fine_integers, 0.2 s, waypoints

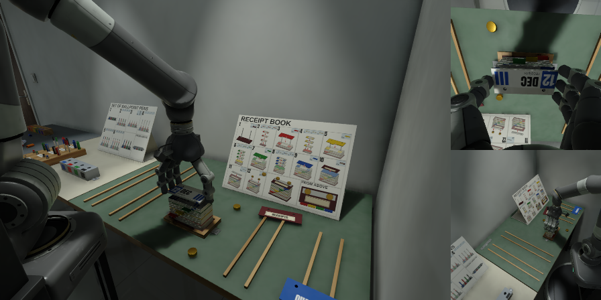R 280 -277 116, 0 0 -100, 48 88 0, 121, tips 0 -75 176, 30 69 178, 0 69 178, -30 69 178. Base. Camera -286 -436 449, 93 7 -35, 7 -100 -3
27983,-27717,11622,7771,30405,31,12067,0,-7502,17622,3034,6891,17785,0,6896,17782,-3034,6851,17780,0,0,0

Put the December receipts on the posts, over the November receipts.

27985,-27715,11547,7764,30395,20,10615,0,-6629,17740,3034,6549,17817,0,6400,17829,-3034,6361,17824,5,-5,-1
